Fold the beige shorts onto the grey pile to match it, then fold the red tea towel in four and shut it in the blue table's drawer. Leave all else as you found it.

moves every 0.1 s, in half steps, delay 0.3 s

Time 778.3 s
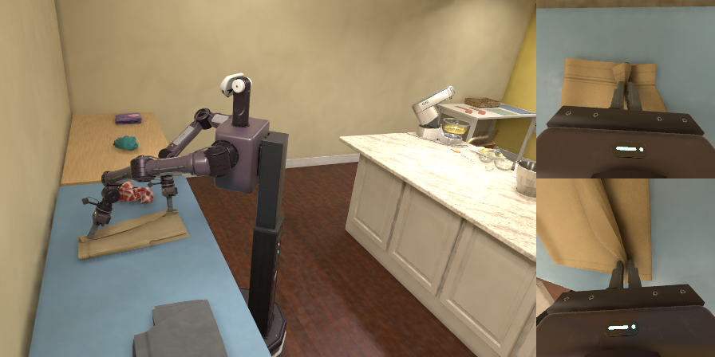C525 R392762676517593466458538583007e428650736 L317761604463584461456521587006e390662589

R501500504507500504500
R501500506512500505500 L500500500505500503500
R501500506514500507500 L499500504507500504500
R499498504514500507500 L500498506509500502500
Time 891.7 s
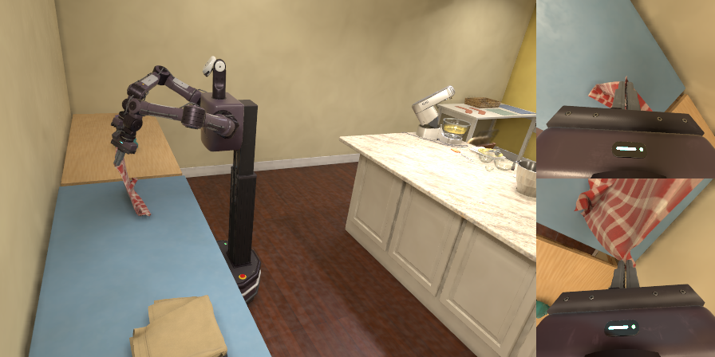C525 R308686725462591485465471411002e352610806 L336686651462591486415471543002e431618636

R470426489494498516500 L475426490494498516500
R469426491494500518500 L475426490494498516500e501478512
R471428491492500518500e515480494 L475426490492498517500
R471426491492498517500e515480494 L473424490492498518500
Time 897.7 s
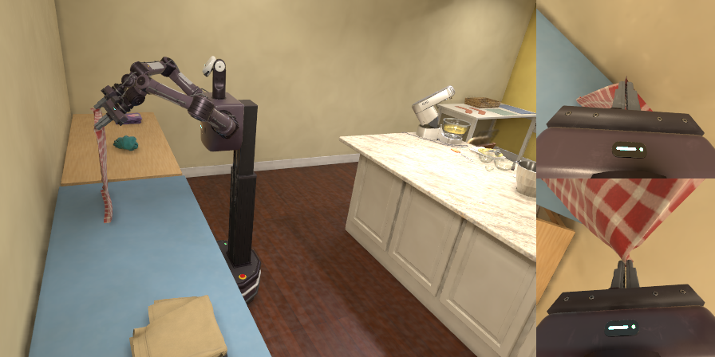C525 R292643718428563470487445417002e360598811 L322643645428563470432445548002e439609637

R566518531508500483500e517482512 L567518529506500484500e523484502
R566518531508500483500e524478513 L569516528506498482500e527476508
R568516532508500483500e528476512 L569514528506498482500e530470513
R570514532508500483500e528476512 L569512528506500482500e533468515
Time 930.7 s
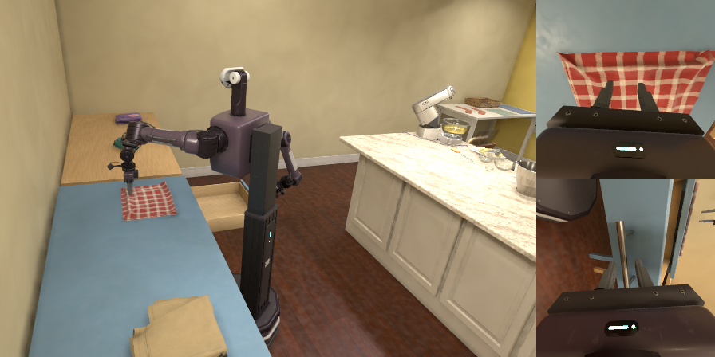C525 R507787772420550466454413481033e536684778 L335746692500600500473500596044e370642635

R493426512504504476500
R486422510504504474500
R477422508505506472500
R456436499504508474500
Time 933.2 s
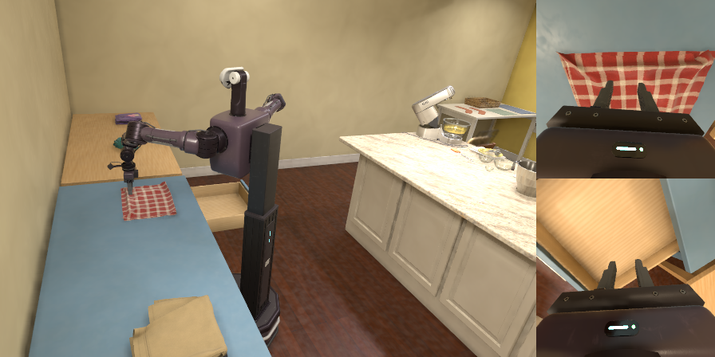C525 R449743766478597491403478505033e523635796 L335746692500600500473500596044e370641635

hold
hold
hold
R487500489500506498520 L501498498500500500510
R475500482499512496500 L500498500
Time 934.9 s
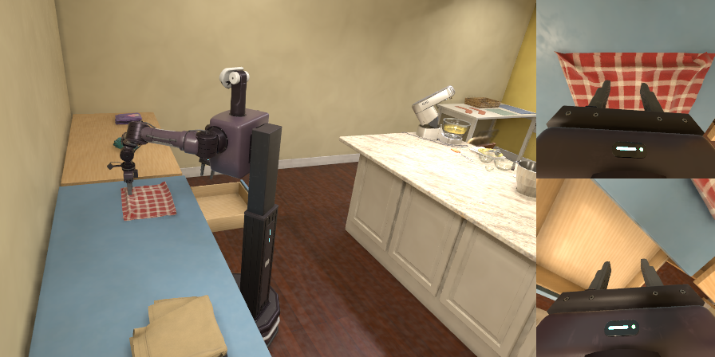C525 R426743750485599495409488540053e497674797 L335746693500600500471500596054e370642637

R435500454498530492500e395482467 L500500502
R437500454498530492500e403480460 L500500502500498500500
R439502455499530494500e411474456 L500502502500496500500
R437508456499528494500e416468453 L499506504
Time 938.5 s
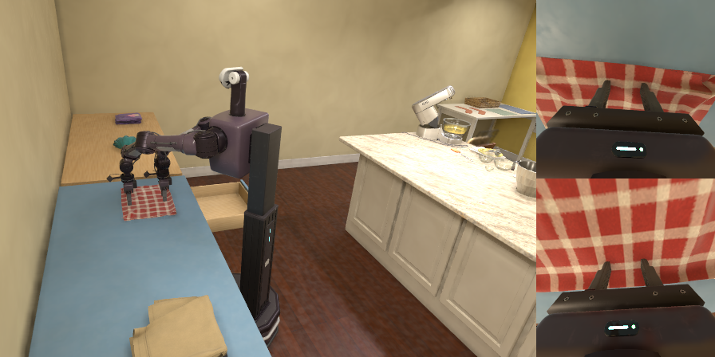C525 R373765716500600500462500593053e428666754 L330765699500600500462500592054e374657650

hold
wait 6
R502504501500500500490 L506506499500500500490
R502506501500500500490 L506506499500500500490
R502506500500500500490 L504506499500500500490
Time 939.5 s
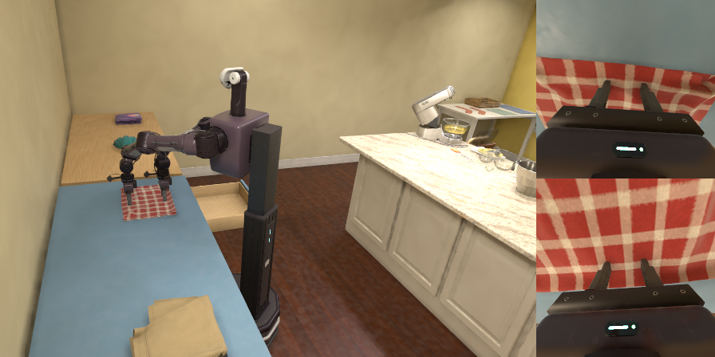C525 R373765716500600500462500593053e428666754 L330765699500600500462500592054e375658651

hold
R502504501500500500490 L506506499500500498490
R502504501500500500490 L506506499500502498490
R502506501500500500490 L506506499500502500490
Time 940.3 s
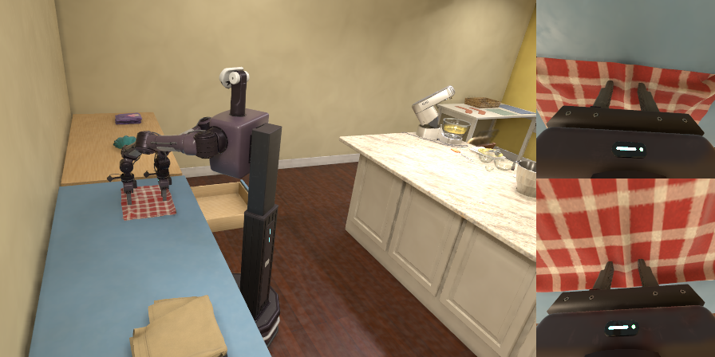C525 R373765716500600500462500593038e428666754 L330765699500600500462500593039e374658650

R504506501500502500490 L503506497500500498490
R504506501500502500490 L503506497500500498490
R504506501500500500490 L505508497500500500492
L505506497500500500492
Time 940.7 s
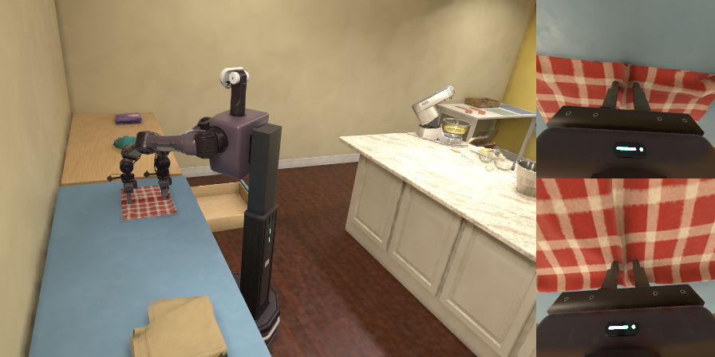C525 R373765716500600500462500593025e428666754 L330765699500600500462500593018e374657650

R502506501501500498492 L506506499500500500495
R503506503500500498492
R502506501500500500492 L504508499
R504504501 L504506499
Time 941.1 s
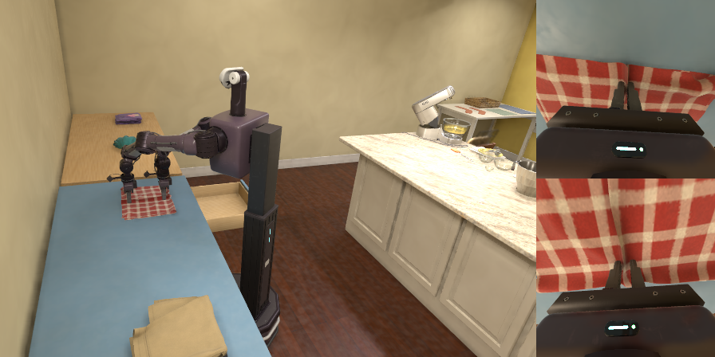C525 R373765716500600500462500593015e429666754 L330765698500600500462500593002e374658650

R504506501500500500494
hold
R503506503500500500495
hold
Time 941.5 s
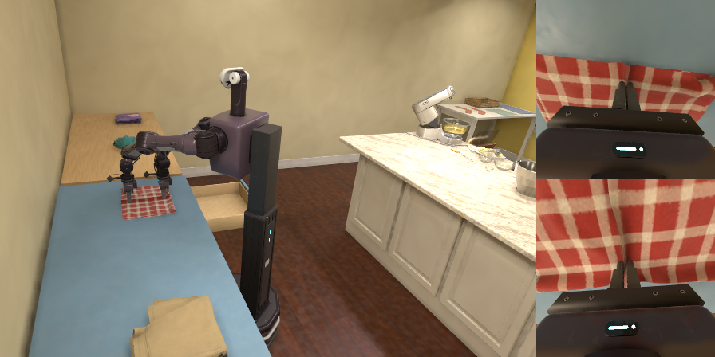C525 R373765716500600500462500593004e428666754 L330765698500600500462500593002e374658650

hold
hold
L504508499
hold
L504506499
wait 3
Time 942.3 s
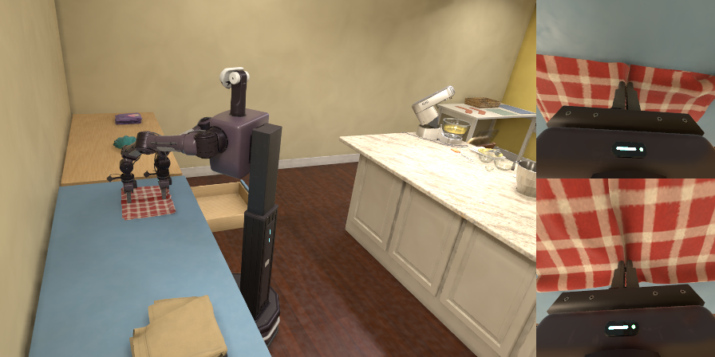C525 R373765716500600500462500593002e429666754 L330765698500600500462500593002e374658650

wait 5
L504508499
hold
hold
hold
R503500503 L504502499
R503492503 L504494499
R502482501 L504484499
R504472499 L506474499
R506470499 L506470499
R504472501 L506472499
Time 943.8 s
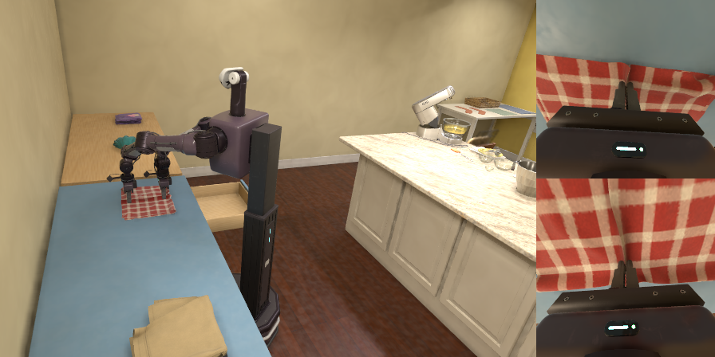C525 R373765716500600500462500593002e429666755 L330765699500600500462500593002e374657650

R502484501 L504482499
hold
hold
hold
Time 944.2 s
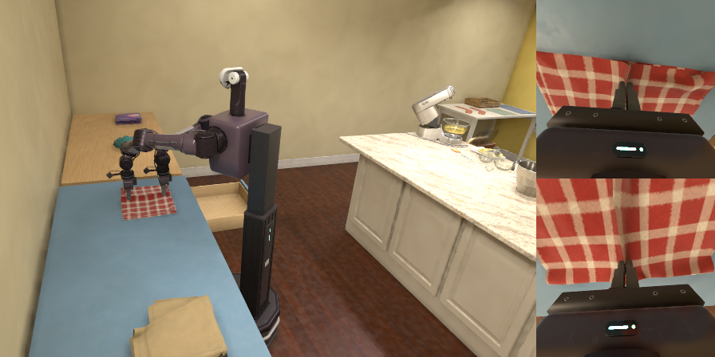C525 R373759716500600500462500593002e429663757 L330759698500600500462500593002e373653647

hold
hold
R513500503 L513500503
R520502507 L520502507
R518506508 L520508507
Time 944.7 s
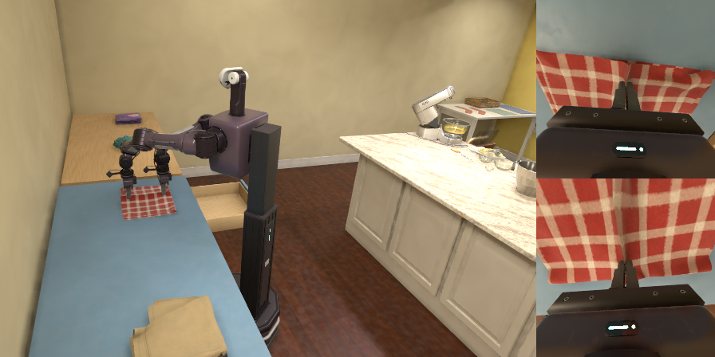C525 R373759716500600500462500593002e429663757 L330759699500600500462500593002e373653647

R514510505 L516514506498500499500
R507512502 L509516504
R502510501 L504514499500500500500
R502506500 L503510497
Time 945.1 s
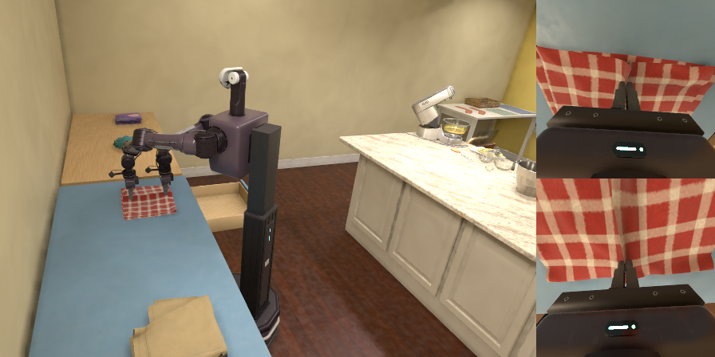C525 R375759717500600500462500593002e430663759 L333760700500600500462500593002e373653647

hold
hold
hold
hold
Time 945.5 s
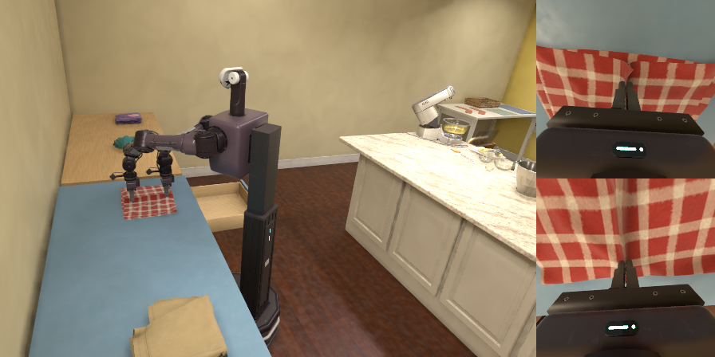C525 R376762717500600500462500593002e430665759 L334763700500600500462501593002e374656649

hold
L504498501
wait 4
L504506501
L506510500
L506506500
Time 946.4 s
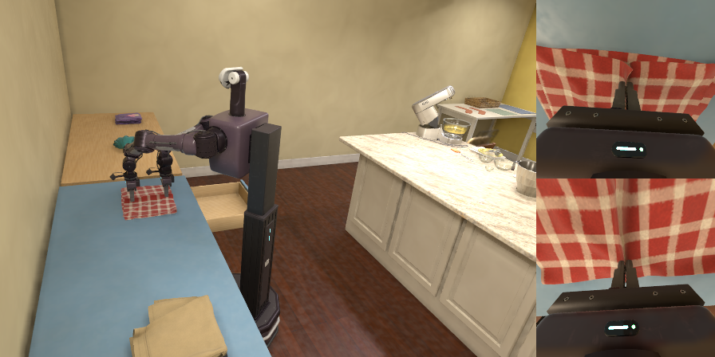C525 R376762717500600500462500593002e430665759 L334763700500600500462500593002e374656649

hold
L503500497
hold
hold
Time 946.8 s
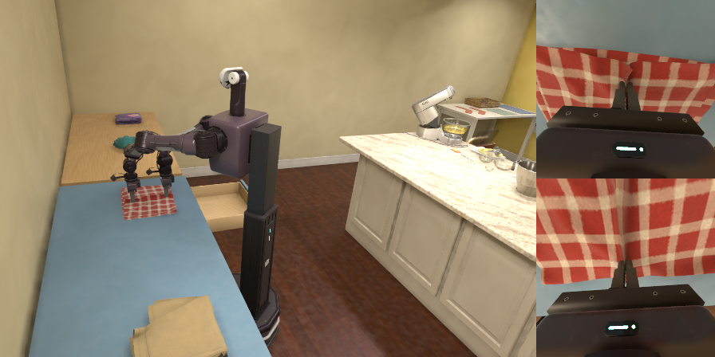C525 R376762717500600500462500593002e430665759 L334765701500600500462500593002e374657649

hold
L504498499500500500540
L504498499500500500540
L504498499500500500540
L504498499500500500540
L504498499500500500534
hold
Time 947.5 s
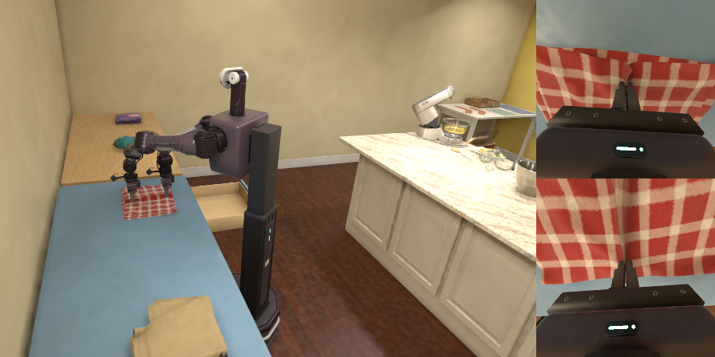C525 R376762717500600500462500593002e430665759 L334765701500600500462500593002e374657649

hold
hold
hold
hold
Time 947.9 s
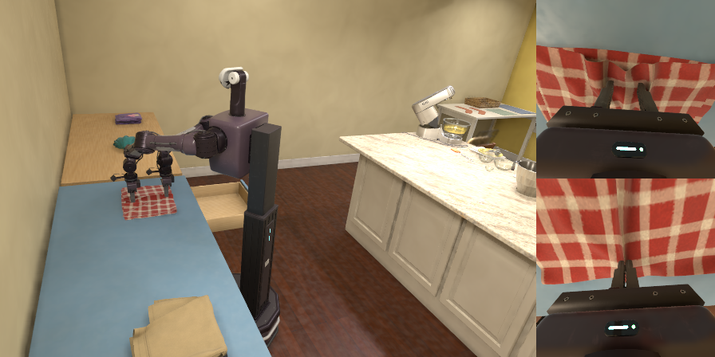C525 R376762717500600500462500593002e430665759 L334765701501600500462500593042e374657649

hold
L504500499
hold
hold
hold
L504502499
hold
L504500499
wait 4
L501492498
L497484497
L493478496501500498500
L488478495503500495500
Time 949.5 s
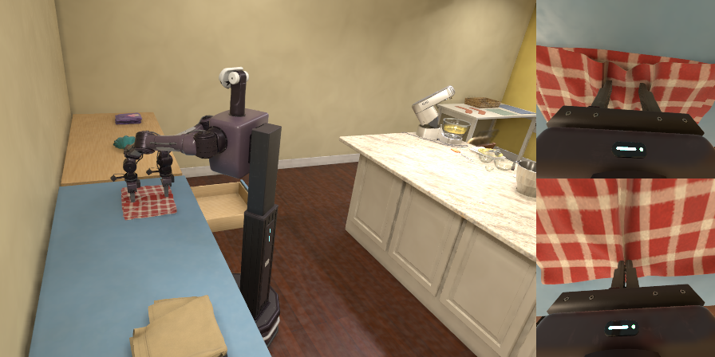C525 R376762717500600500462500593002e430665759 L334765701500600500462500593048e374657649

L482484492503500495500
L479492489501500496500
L477498489500500494500
L477500489502500493500
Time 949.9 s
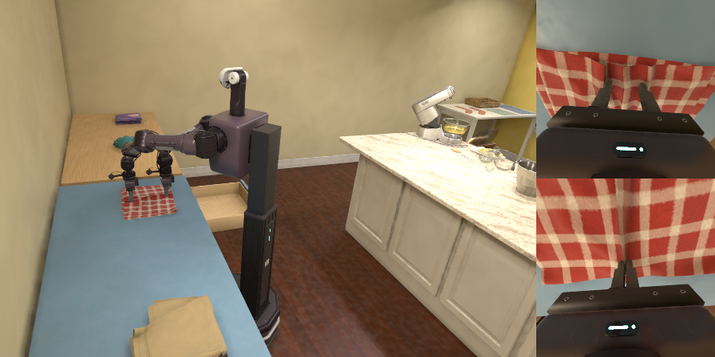C525 R376762717500600500462500593002e430665759 L332762700502600501462500593048e374655649

L483508492503500495500
L490516492503500495500
L499514494
L503508497
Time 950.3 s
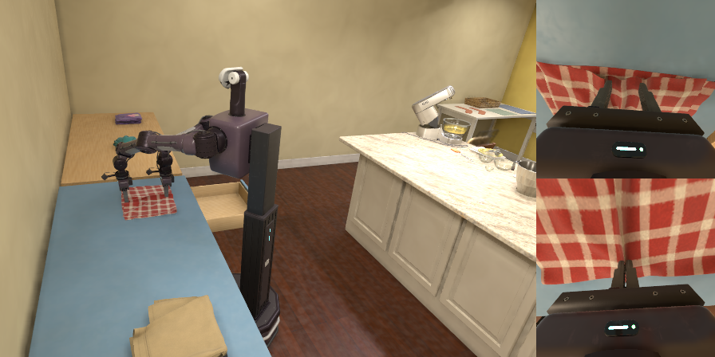C525 R376762717500600500462500593002e430665759 L326761698507600502462501593048e376658654

hold
L507500496
L507498496
hold
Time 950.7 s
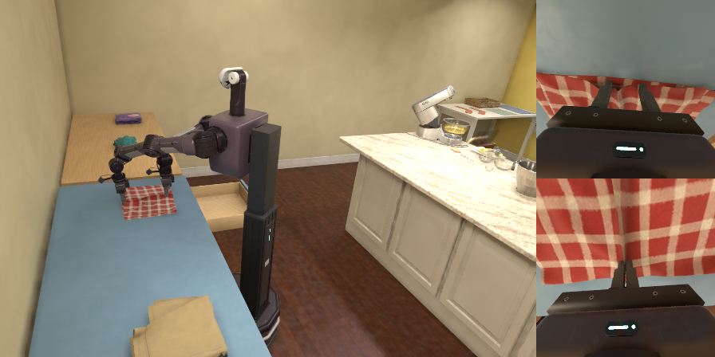C525 R376762717500600500462500593002e430665759 L323765697510599504462500593048e380665660

hold
L505498495501500498500
L502496493502500493500
hold
hold
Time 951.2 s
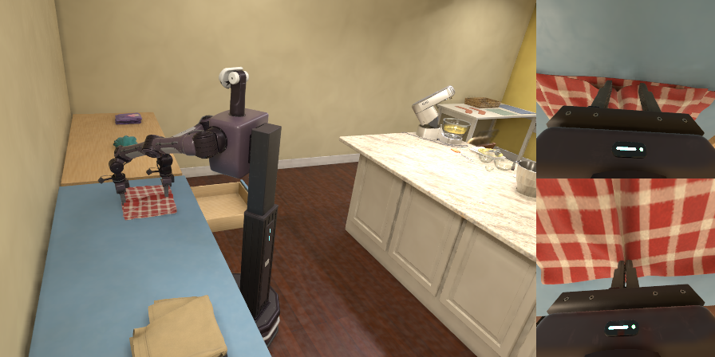C525 R376762717500600500462500593002e430665759 L323765697510599504462500593048e380665660

hold
hold
hold
L509496496
L511496495
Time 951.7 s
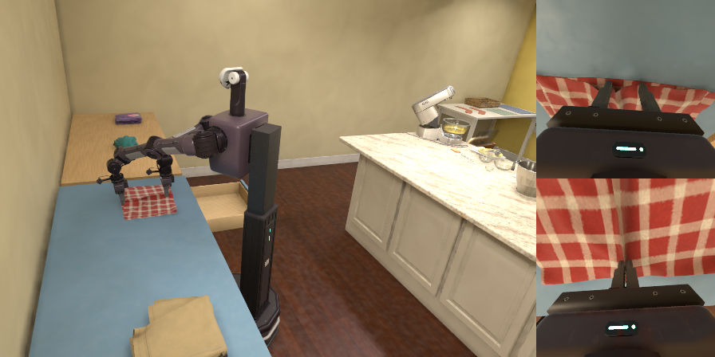C525 R376762717500600500462500593002e430665759 L323765697513599505462500593048e382667662

hold
hold
hold
L509498496
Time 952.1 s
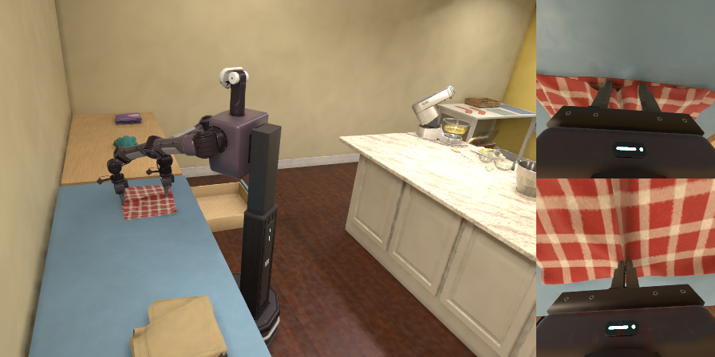C525 R376762717500600500462500593002e430665759 L323765697513599505462500593048e381667661

L509500496
L509502496
L510504498
hold
L509504496
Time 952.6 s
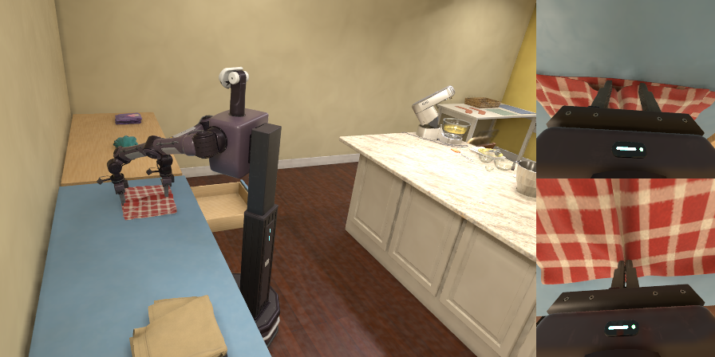C525 R376762717500600500462500593002e430665759 L323765697513599505462500593048e381666661

L509506496
hold
hold
L509504496
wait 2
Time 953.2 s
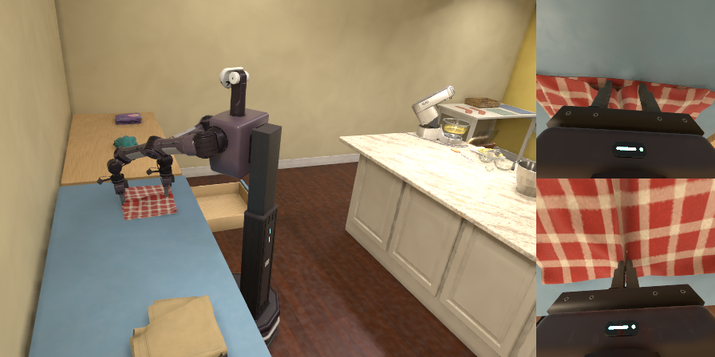C525 R376762717500600500462500593002e430665759 L323765697512599505462500593048e382667661

hold
L509504496500500500490
L509504496500500500490
L509504496500500500490
hold
L509504496500500500490
L509504496498500500490
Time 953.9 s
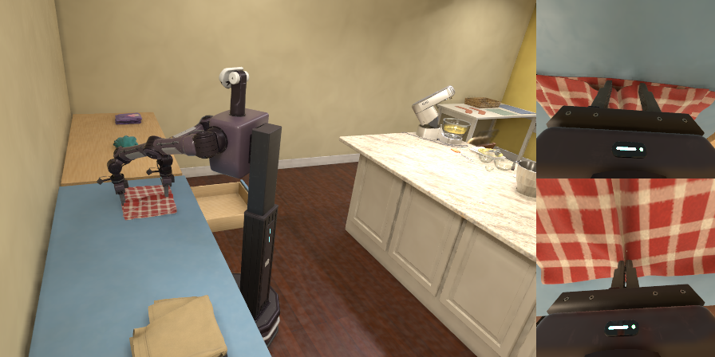C525 R376762717500600500462500593002e430665759 L323765697512599505462500593047e381667661

L509504496498500499490
L509504496500500498490
L509506496
L511506495500500500490
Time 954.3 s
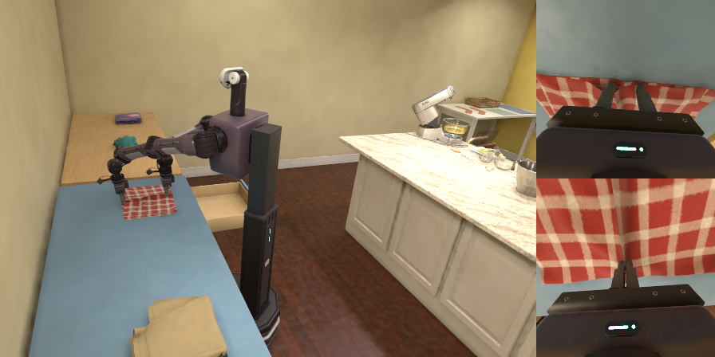C525 R376762717500600500462500593002e430665759 L323765697512599505462500593038e381667661

L511504495500500500490
L509504496498500500490
L509506496498500500490
L509506496500500500490
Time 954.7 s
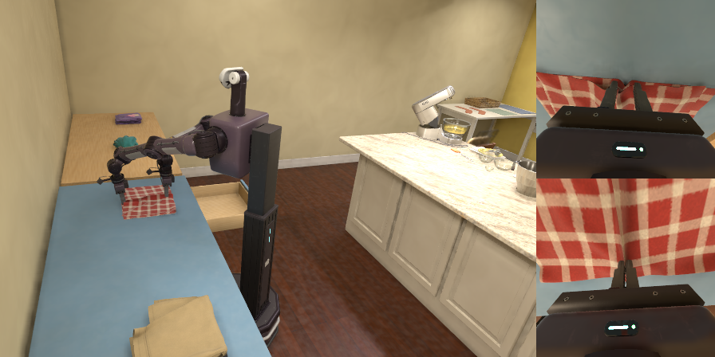C525 R376762717500600500462500593002e430665759 L323765697512599506462499593028e382667661

L511504493500500500494
hold
L509506494
hold
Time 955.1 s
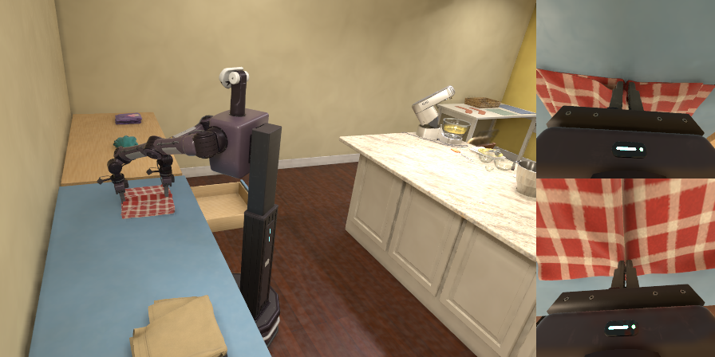C525 R376762717500600500462500593002e430665759 L323765697512599505462500593004e382667661

hold
hold
hold
hold
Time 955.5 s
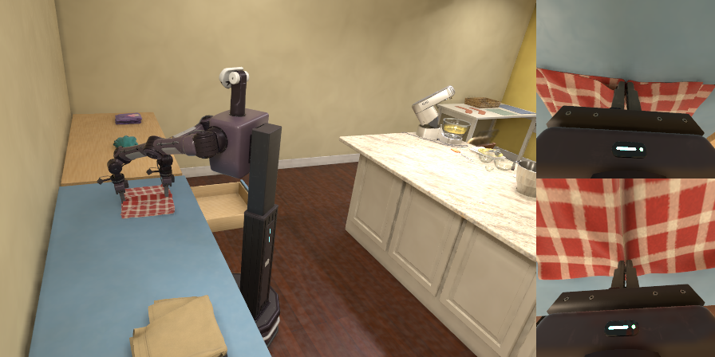C525 R376762717500600500462500593002e430665759 L323765697512599506462499593004e381667661

hold
hold
L509504494
hold
hold
L509506494
hold
hold
hold
hold
hold
hold
L509504494
hold
L509506494
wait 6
L509504494
hold
L509506494
hold
hold
hold
